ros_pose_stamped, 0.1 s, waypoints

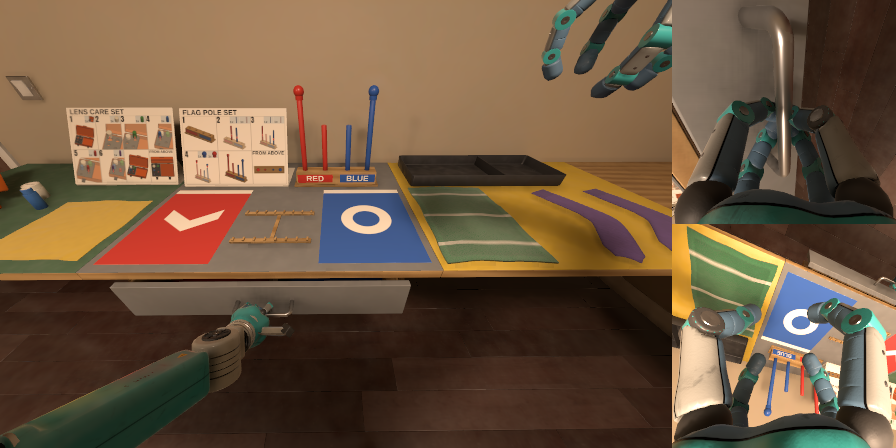R 445 -268 1229, 25 0 -97, 38 92 10, 56, tips 0 -34 123, 35 0 123, 0 35 123, -35 0 123. L 489 186 723, 76 0 -65, -46 -71 -54, 0, tips 0 4 123, 7 0 119, 0 -5 119, -5 0 122. Base. Head 0 36. Camera 166 0 1238, 81 0 -59, 0 -100 0
right_pose: {position: {x: 0.4452, y: -0.2683, z: 1.2287}, orientation: {x: 0.199, y: 0.972, z: 0.026, w: 0.122}}
right_gripper: {position: 0.0557}
right_thumb: {thumb_x: 0.0000, thumb_y: -0.0345, thumb_z: 0.1231}
right_index: {index_x: 0.0350, index_y: 0.0000, index_z: 0.1230}
right_middle: {middle_x: 0.0000, middle_y: 0.0346, middle_z: 0.1228}
right_ring: {ring_x: -0.0347, ring_y: 0.0000, ring_z: 0.1228}
left_pose: {position: {x: 0.4888, y: 0.1864, z: 0.7232}, orientation: {x: -0.838, y: 0.348, z: -0.388, w: 0.162}}
left_gripper: {position: 0.0000}
left_thumb: {thumb_x: 0.0000, thumb_y: 0.0043, thumb_z: 0.1226}
left_index: {index_x: 0.0065, index_y: 0.0000, index_z: 0.1192}
left_middle: {middle_x: 0.0000, middle_y: -0.0052, middle_z: 0.1193}
left_ring: {ring_x: -0.0054, ring_y: 0.0000, ring_z: 0.1219}
base: {forward: 0.0000, left: 0.0000, turn_left: 0.000}
head: {pan: 0.000, tilt: 0.629}

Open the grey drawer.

right_pose: {position: {x: 0.4435, y: -0.2694, z: 1.2285}, orientation: {x: 0.197, y: 0.973, z: 0.026, w: 0.120}}
right_gripper: {position: 0.0559}
right_thumb: {thumb_x: 0.0000, thumb_y: -0.0345, thumb_z: 0.1232}
right_index: {index_x: 0.0355, index_y: 0.0000, index_z: 0.1229}
right_middle: {middle_x: 0.0000, middle_y: 0.0351, middle_z: 0.1227}
right_ring: {ring_x: -0.0352, ring_y: 0.0000, ring_z: 0.1226}
left_pose: {position: {x: 0.4929, y: 0.1852, z: 0.7337}, orientation: {x: -0.835, y: 0.346, z: -0.395, w: 0.163}}
left_thumb: {thumb_x: 0.0000, thumb_y: -0.0251, thumb_z: 0.0954}
left_index: {index_x: -0.0239, index_y: 0.0000, index_z: 0.0882}
left_middle: {middle_x: 0.0000, middle_y: 0.0253, middle_z: 0.0873}
left_ring: {ring_x: 0.0320, ring_y: 0.0000, ring_z: 0.0812}
base: {forward: 0.0005, left: 0.0000, turn_left: 0.000}
head: {pan: -0.006, tilt: 0.629}
